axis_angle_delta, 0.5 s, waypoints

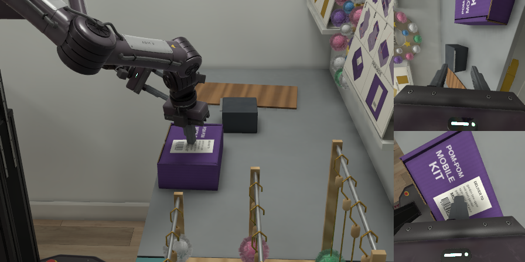R 465 23 94, 9 24 -97, 94 -34 0, 0. L 371 256 144, 87 0 -50, -50 0 -87, 50. Base. Camera 634 -1277 767, -10 89 -44, 99 11 -2

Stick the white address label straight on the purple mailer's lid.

right position: -3.7 -0.1 -0.8; rotation: 0.87 -0.46 0.15 0.2
left position: 0.0 -0.1 0.1; rotation: 0.88 -0.34 0.33 0.1
base: 0.0 0.0 0.0
